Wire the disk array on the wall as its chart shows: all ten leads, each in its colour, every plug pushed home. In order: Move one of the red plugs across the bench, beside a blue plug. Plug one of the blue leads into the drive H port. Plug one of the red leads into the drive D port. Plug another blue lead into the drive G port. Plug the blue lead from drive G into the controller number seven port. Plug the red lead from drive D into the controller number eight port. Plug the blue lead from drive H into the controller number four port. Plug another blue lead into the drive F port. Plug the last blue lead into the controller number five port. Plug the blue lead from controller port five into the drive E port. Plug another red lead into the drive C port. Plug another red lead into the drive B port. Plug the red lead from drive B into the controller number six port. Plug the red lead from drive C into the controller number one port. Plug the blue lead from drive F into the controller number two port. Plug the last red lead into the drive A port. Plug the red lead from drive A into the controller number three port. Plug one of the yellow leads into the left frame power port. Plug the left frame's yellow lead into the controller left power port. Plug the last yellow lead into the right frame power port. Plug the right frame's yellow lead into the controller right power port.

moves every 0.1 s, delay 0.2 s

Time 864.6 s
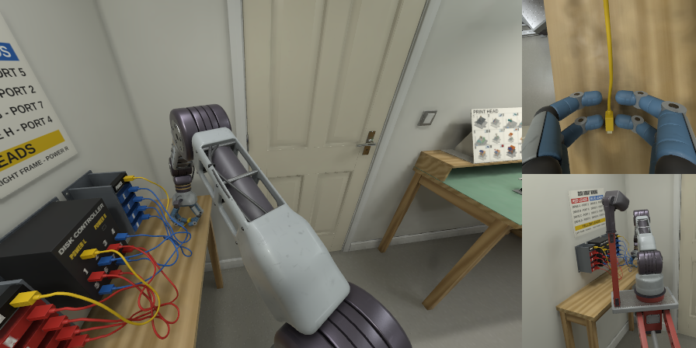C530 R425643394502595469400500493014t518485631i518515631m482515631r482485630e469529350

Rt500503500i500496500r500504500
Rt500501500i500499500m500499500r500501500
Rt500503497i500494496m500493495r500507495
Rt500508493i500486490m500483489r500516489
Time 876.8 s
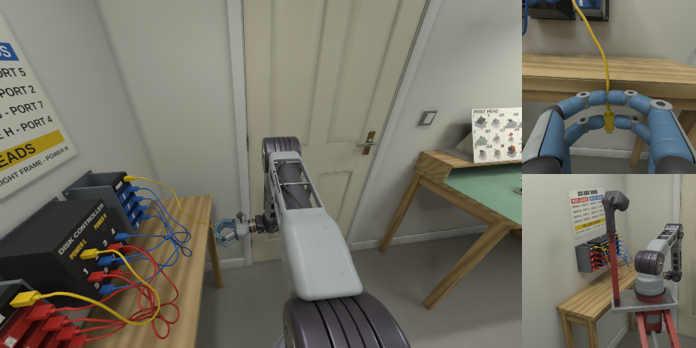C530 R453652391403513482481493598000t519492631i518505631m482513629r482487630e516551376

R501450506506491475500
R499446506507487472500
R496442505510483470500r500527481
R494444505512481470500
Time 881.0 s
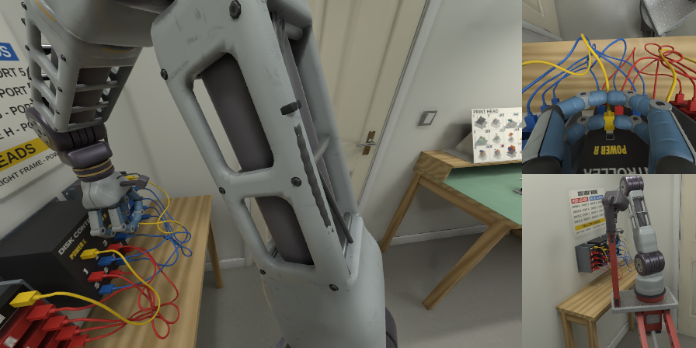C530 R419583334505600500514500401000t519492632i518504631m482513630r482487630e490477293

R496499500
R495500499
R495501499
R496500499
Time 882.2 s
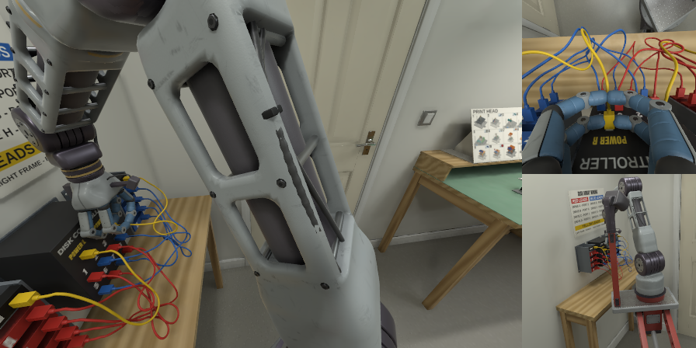C530 R415583334505600500513500401000t519492632i518504631m482513630r482487630e487479294

R499499500
hold
hold
R500500500
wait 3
Rt500519485i500474478m500475482r500526481
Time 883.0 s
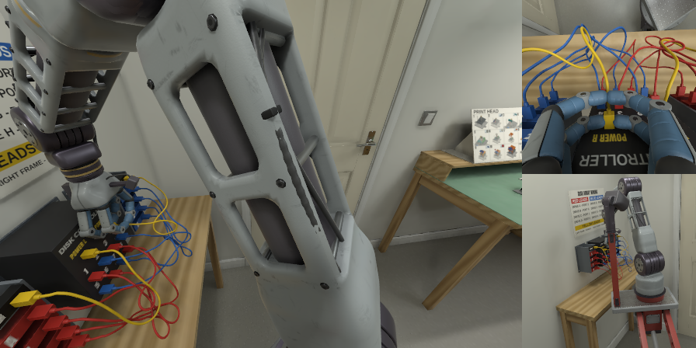C530 R415583334504600500514500401000t519492632i518504631m482513630r482487631e487478294

Rt500511490i500485487m500483489r500518488
Rt500498496i500502496m500496497r500504496
Rt499491499i500513500m500505501r500496500
Rt499491500i500515501m500506501r500495500
Rt500493501m500506501r500495500
Ri500505500m500503500r500497500
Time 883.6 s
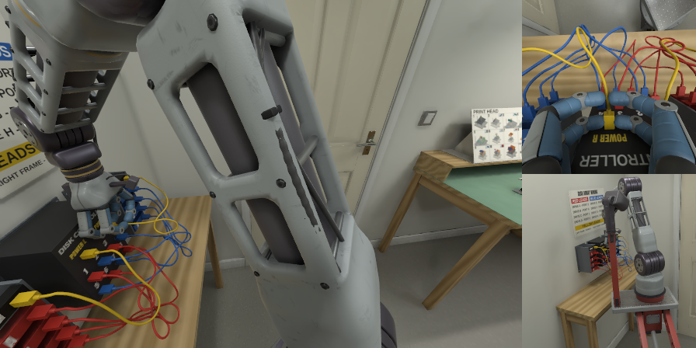C530 R415583334504600500514500401014t518484630i518514630m482516630r482484630e487478294

Ri500501500m500501500r500499500
Rt500501500i500499500m500499500
R500499500
R501497500
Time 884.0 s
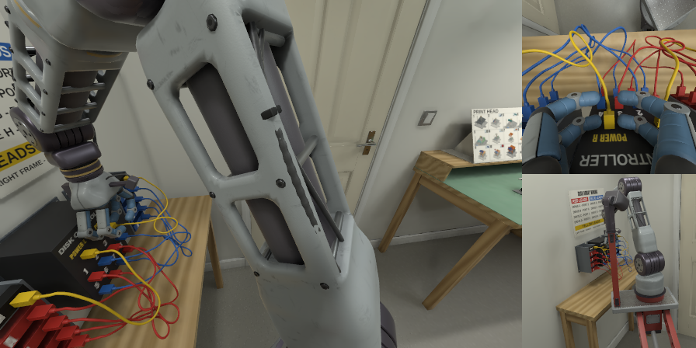C530 R415583334505600500514500401021t519482630i518518630m482519630r482481630e487478294

R502494500
R503492500
R504490501
R504489501
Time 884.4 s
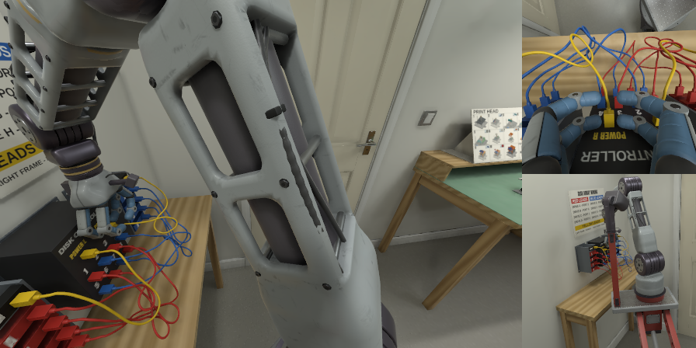C530 R416581334504600500514500401019t519483630i518518630m482518630r482481630e489478293

R504491501
R503495500
R502498500
hold
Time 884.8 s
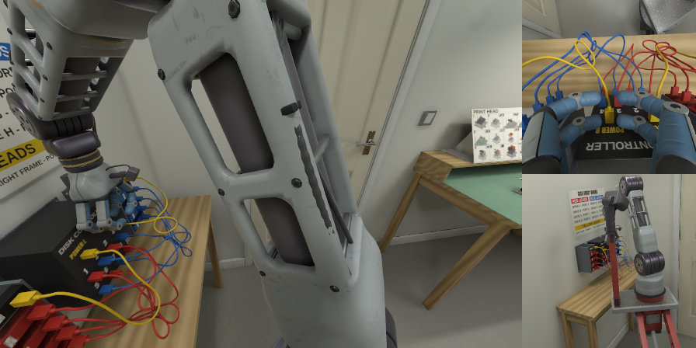C530 R417577334504600500514500401019t519483630i518518630m482518630r482481630e491477292

hold
R504494500t500497500i500503500m500503500r500498500
R509487501t500493500i500507500m500506500r500494500
R519476502500500502500t500490500i500510500m500509500r500491500
R530470504499500504500t500489501i500511500m500511500r500489500
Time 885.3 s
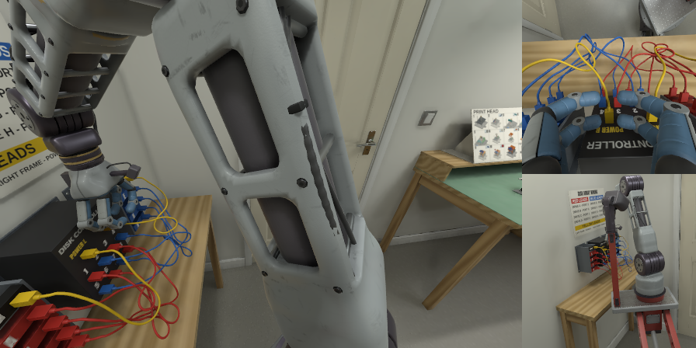C530 R419574334504600500513500401025t519479630i518520630m482521631r482479630e493476292

R545467504499500508500t500490503i500511503m500511503r500489503
R553470504498500511500
R555474503498500513500t500497502
R548481504498500512500i500501501
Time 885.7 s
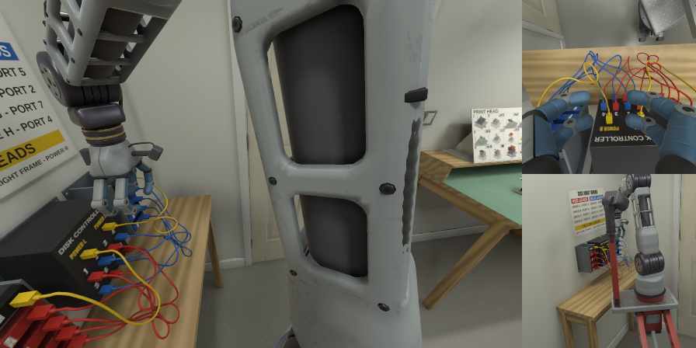C530 R435562335494600499514500401051t519467633i518533633m482533633r482467633e512470283

R536487502499500508500
R522492502500500505500
R510497501500500502500
hold
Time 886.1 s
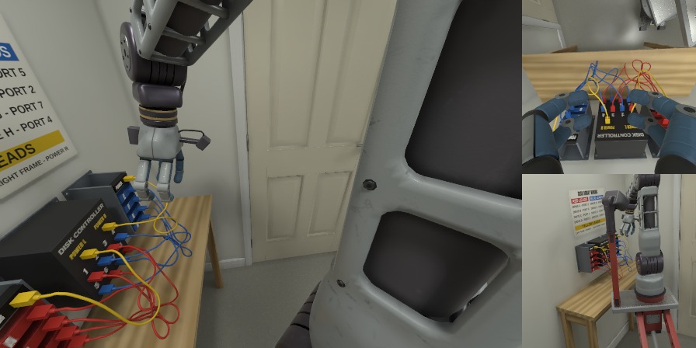C530 R451556336480598497514500401052t519466634i518534634m482534633r482466633e527469273

hold
hold
hold
hold
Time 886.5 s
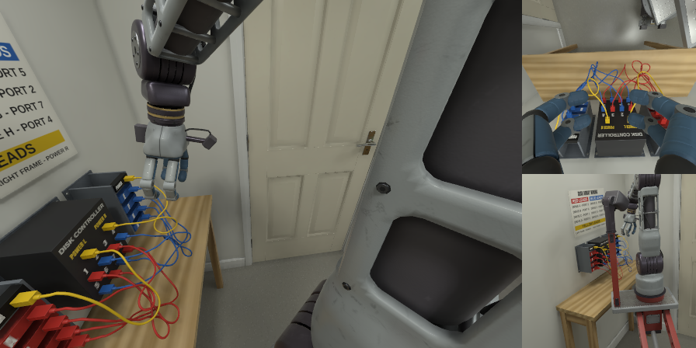C530 R451556336480598497514500401052t519466634i518534634m482534633r482466633e527469272

hold
hold
hold
hold
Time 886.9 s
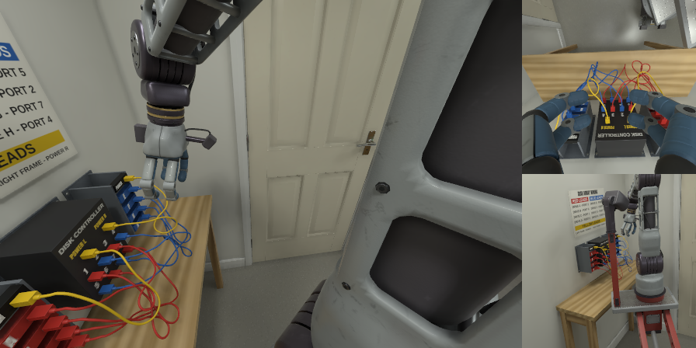C530 R451556336480598497514500401052t519466634i518534634m482534633r482466633e527469272

hold
hold
hold
hold
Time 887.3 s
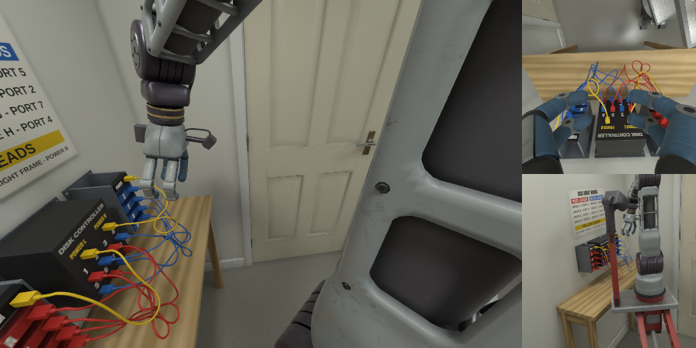C530 R451556336480598497514500401052t519466634i518534634m482534633r482466633e527469272

done
